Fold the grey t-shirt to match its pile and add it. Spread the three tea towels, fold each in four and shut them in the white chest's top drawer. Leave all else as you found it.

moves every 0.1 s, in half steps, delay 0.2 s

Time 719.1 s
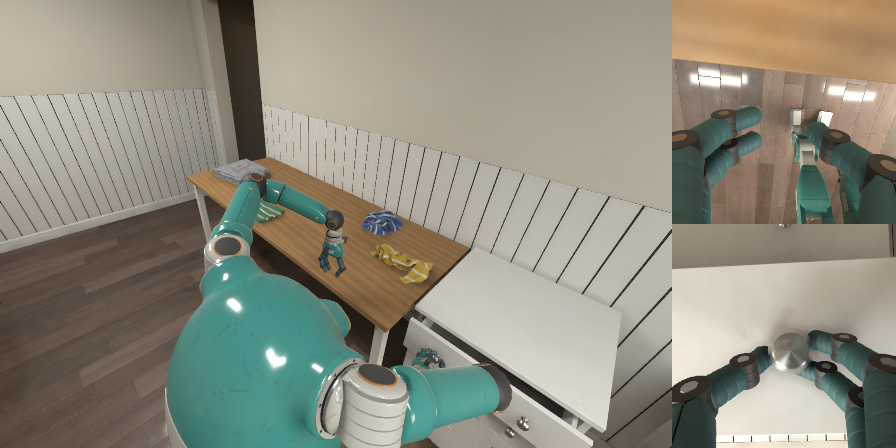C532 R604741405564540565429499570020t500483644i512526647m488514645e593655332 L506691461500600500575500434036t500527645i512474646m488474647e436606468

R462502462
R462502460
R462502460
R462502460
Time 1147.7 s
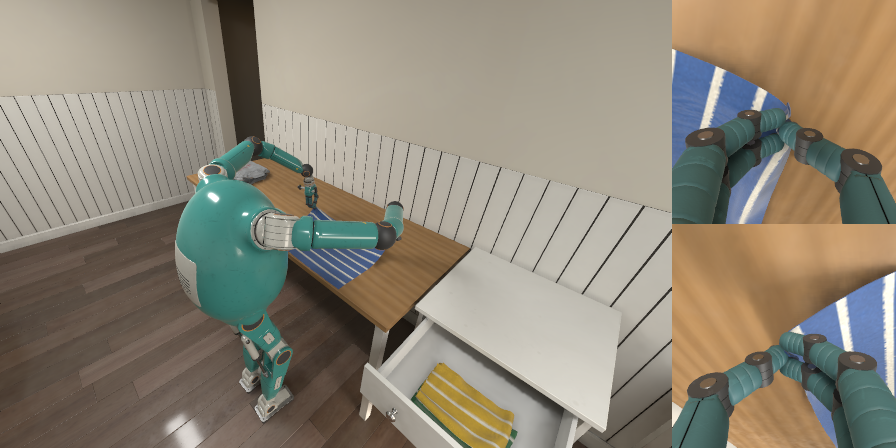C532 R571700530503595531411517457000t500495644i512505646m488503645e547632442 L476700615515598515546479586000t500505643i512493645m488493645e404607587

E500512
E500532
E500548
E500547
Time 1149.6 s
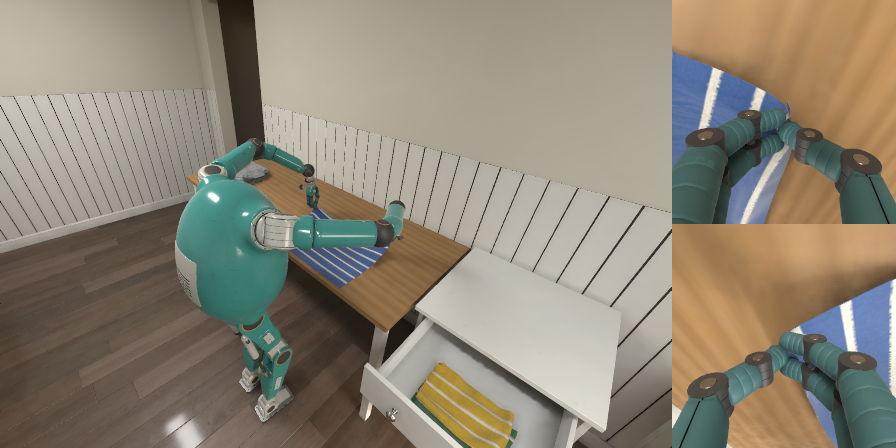C532 R575701533503596529412516456000t500495644i512505646m488503645e545633448 L478701617514598514548481586000t500505643i512493645m488493645e407610587

R513514510494500500500 L506516509500502503500
R514514509492500500500 L504516510500504503500
R511516509492500500500 L504518510497504503500
R510520507493500499500 L503518509497504503500
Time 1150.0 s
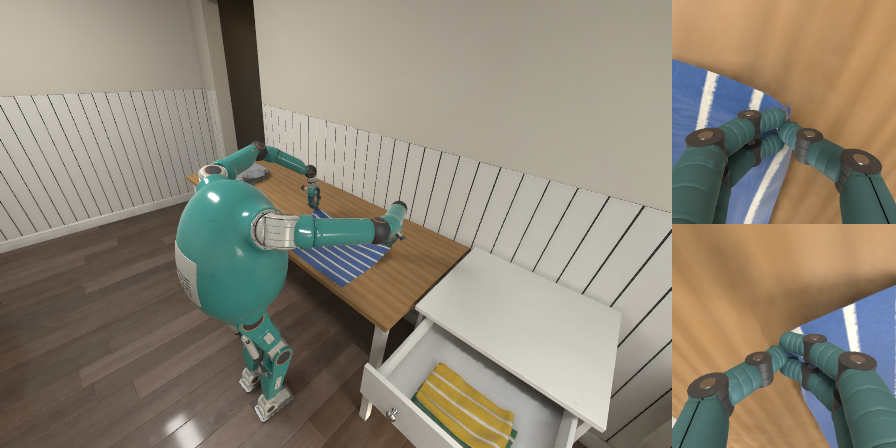C532 R578705535502597525412513455000t500495644i512505646m488503645e542635456 L479705619512598513550483585000t500505643i512493645m488493645e410614586

R510520507494500500500 L503518506497504503500
R508518506493500501500 L503518506499504504500
R507518504492500500500 L503520506
R506520503493500499500 L501520504499502501500
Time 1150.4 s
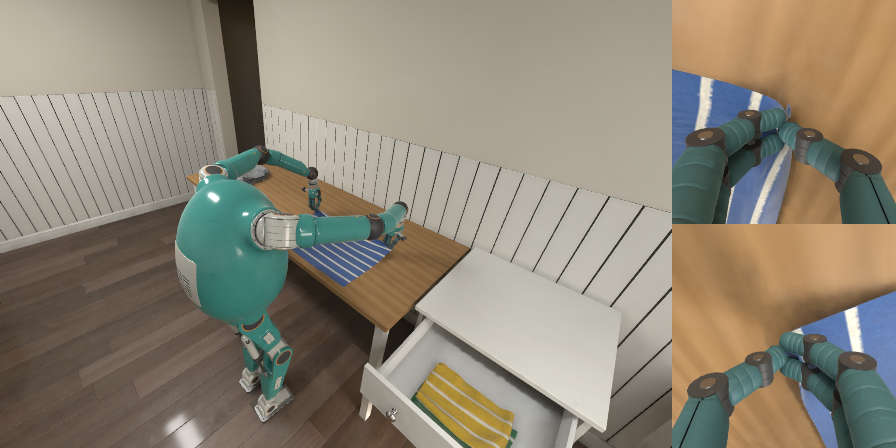C532 R580708536502598520412511454000t500495644i512505646m488503645e539637462 L480708620510599510552486584000t500505643i512493645m488493645e413618586

R506520503494500500500 L499518504497504503500
R503516503494500500500 L500514503
R499510501e459504549 L501512501499502501500
Re474502531 L501508501
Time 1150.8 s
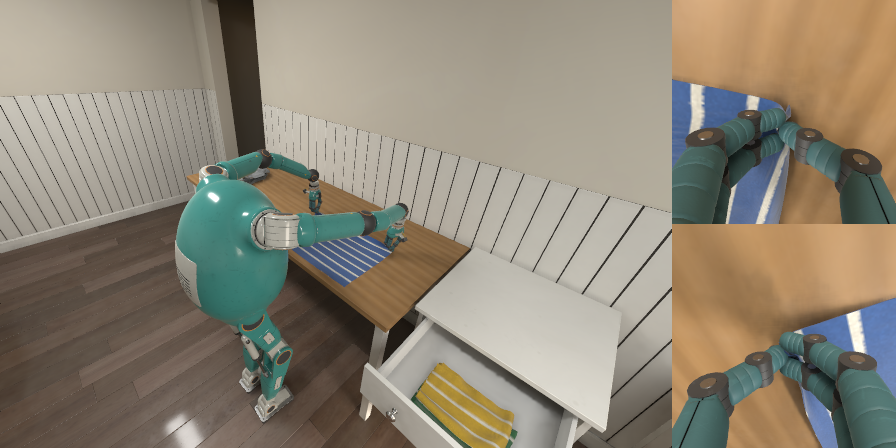C532 R581713537501599515412508454000t500495644i512505646m488503645e530639476 L480713621508599508555488583000t500505643i512493645m488493645e416623584

L500504500
R501502499
hold
hold
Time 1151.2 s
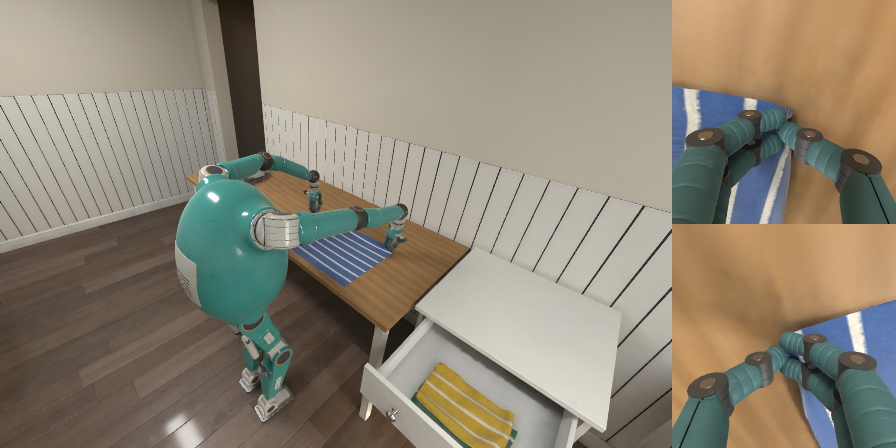C532 R581714537501599514412508453000t500495644i512505646m488503645e526639480 L480714622508599508555489582000t500505643i512493645m488493645e416624584

hold
hold
hold
L500502500
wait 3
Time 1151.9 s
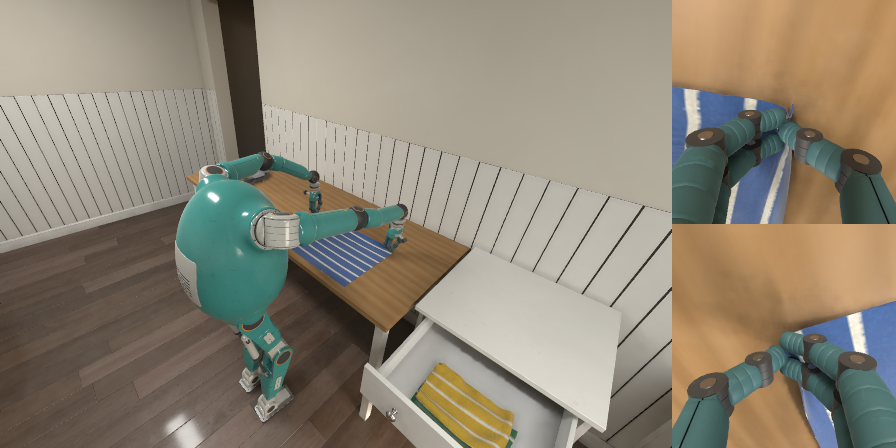C532 R581714537502599514412508453000t500495644i512505646m488503645e526639479 L480714622508599508555489583000t500505643i512493645m488493645e416624584

hold
Rt500502499i500498499m500499500e511500489 L501500501499500501500t500493497i500506498m500506498
R499498499499502501500t500499500i500501500m500502500e521498479 L503500503499500504500t500500499i500501499m500501499
R497496497t500488501i500511501m500513501e523498475 L504502507497502506500t500512501i500490501m500490501
R496494499t500494501i500505501m500507501e519496479 L506502509494502506500t500509502i500494501m500494501
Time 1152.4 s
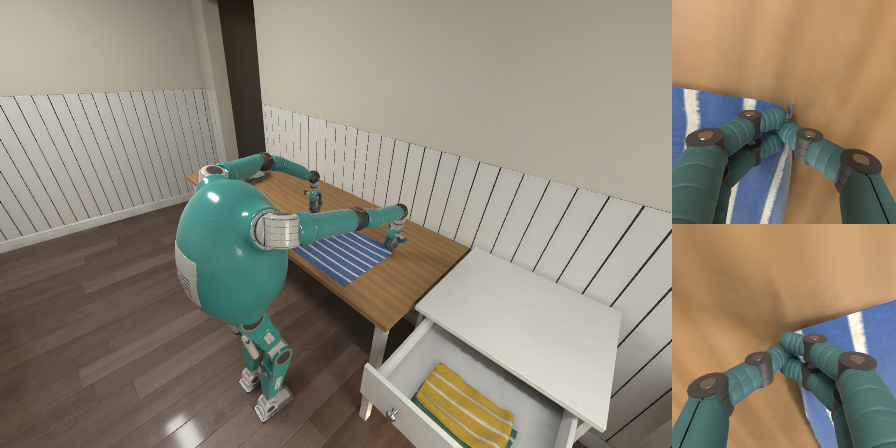C532 R581714537501599513412507454000t500494644i512505646m488504646e529639477 L481714622507600507556490583000t500505644i512493645m488493645e418625583

R494492497499500501500t500487501i500512500m500513501e516494482 L504498507t500516502i500486501m500486501
R490494496496502501500t500496500i500504500m500505500e513494485 L504498504t500507501i500494501m500494501
R489494497t500489500i500511500m500511500e511496486 L504498504499500501500t500512501i500488501m500488501
R492492497497502500500t500497500i500504500m500504500e510494487 L506496503t500504500i500496500m500496500
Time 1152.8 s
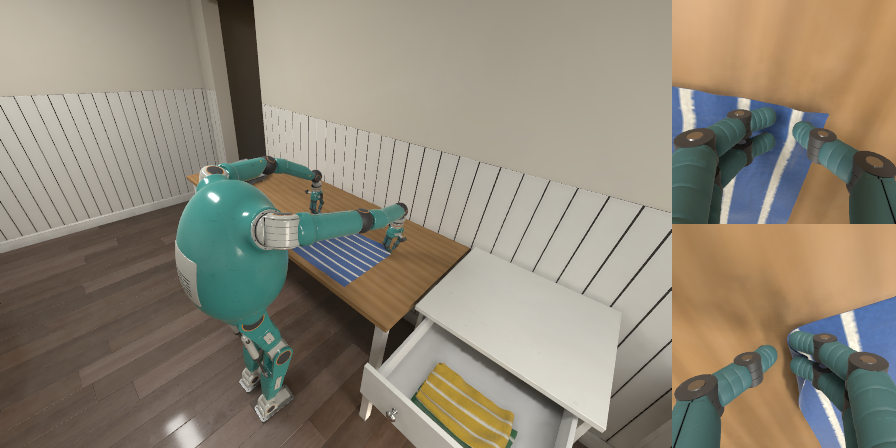C532 R580713536501599512411506454014t500484646i512514647m488514647e531638474 L481714623504600505556494582018t500518645i512483646m488483646e421628581

R493492496496502501500t500490500i500511500m500511500 L504494501499500501500t500510500i500489500m500489500
R492494497t500497500i500504500m500504500 L500492500t500503500i500497500m500497500
R490490499497502500500t500492500i500508500m500508500 L500488500t500506500i500493500m500493500
R492490497497502500500t500497500i500503500m500503500 L500488500i500496500m500496500
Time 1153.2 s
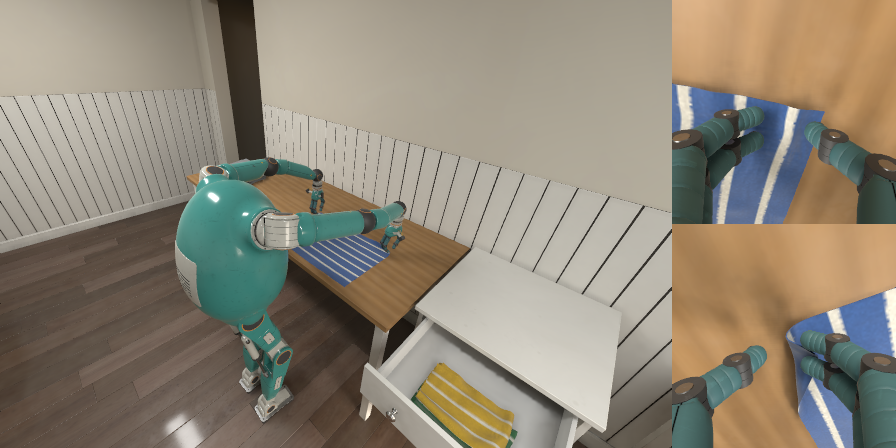C532 R578711535500600509411504456031t500475646i512523647m488523647e533637472 L482714624503600503556495582036t500527646i512474647m488474647e424630580

R492490500497502500500t500495500i500505500m500505500 L501490499499500501500t500504500i500496500
R493492499t500497500m500504500 L501490499m500498500
R492492497499502501500t500497500i500503500 L501490499
R492492497496502501500t500498500i500503500m500503500 L500488500i500499500
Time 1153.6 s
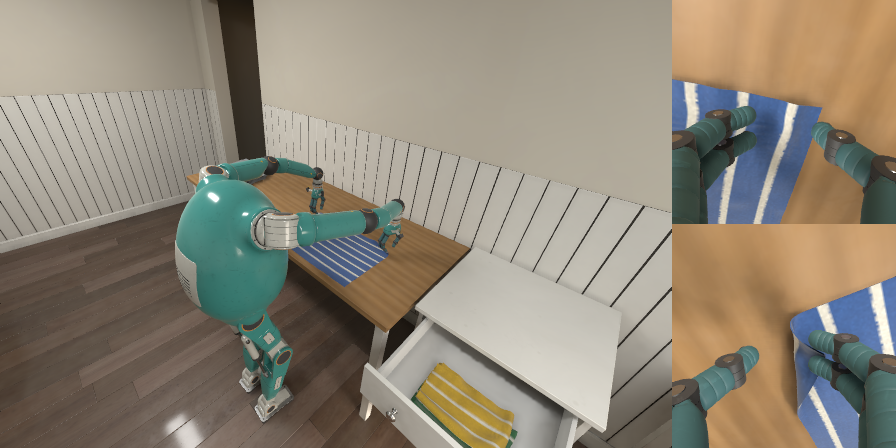C532 R576709535501600507410504457043t500469646i512529647m488529647e535635469 L483711623503600503557496582046t500532646i512469647m488469647e424628580

R492490500 L500490500
R493492501t500499500 L500492500499500501500t500501500m500499500
R496494499499502501500t500499500 L501494499
R496496499
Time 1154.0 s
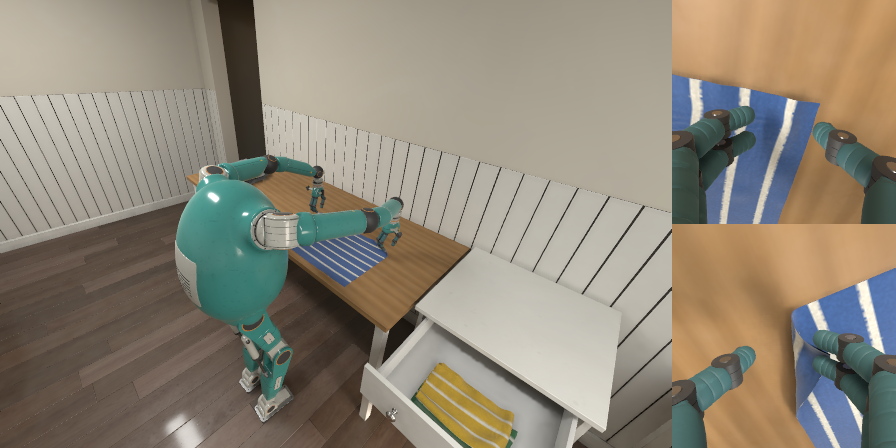C532 R574707535500600506410503458047t500468646i512532647m488532647e536634468 L482709623502600503556497583047t500533646i512469647m488469647e423627580

L501498501
hold
hold
hold
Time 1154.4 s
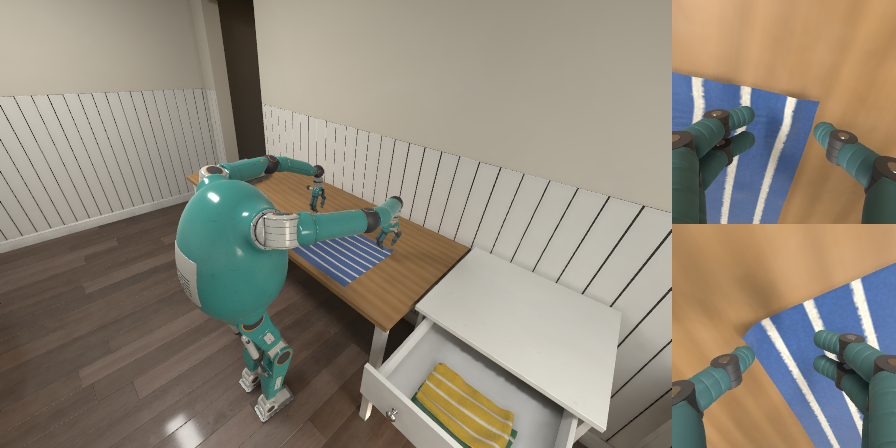C532 R574706535500600505409502458048t500467646i512532647m488532647e536634468 L483708623502600502556497582048t500533646i512469647m488468647e424627580

hold
hold
R499502499
hold
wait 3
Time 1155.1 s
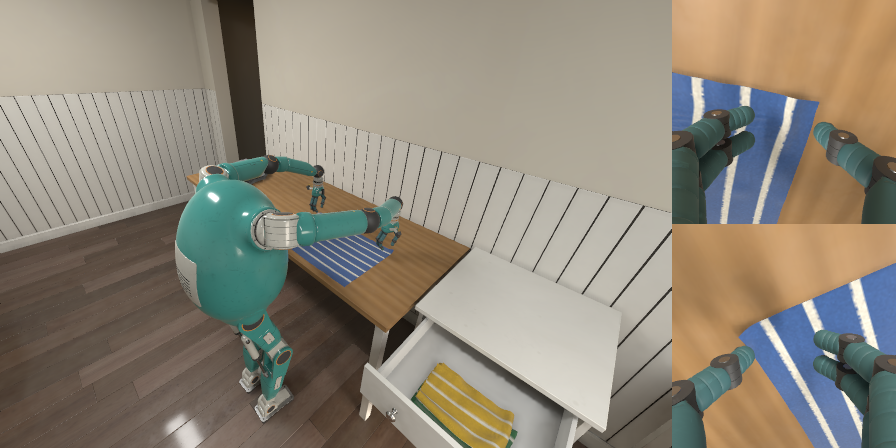C532 R573707534500600505409502458048t500467646i512532647m488532647e536634468 L483708623502600502556497582048t500533646i512469647m488468647e424627580

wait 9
B503500500
B510500500
L501500501 B514500500
B511500500
hold
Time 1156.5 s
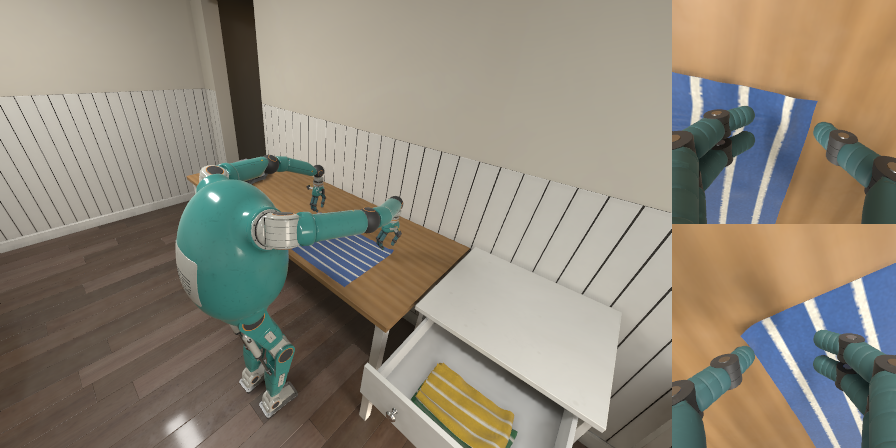C532 R575706536500600505409502458048t500467646i512532647m488532647e539634470 L484708625502600503556497582048t500533646i512469647m488468647e426627582

hold
hold
hold
hold
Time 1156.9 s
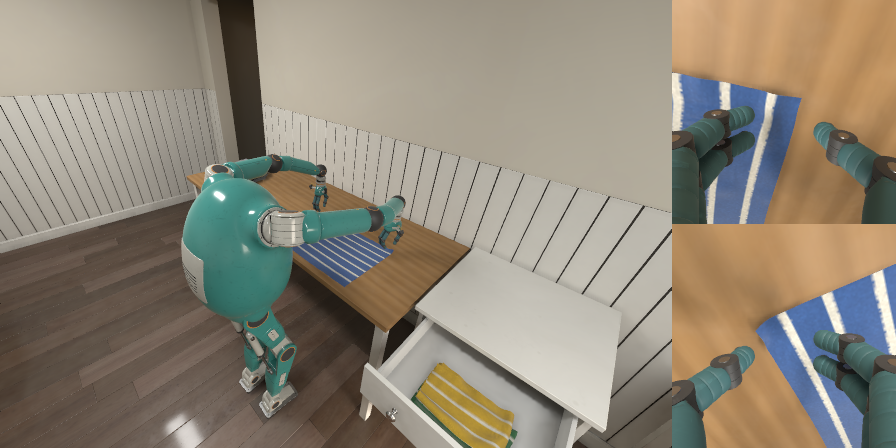C532 R576706538500600505409502458048t500467646i512532647m488532647e540634471 L486707626502600503556497582048t500533646i512469647m488468647e427626583

hold
hold
L499498499
hold
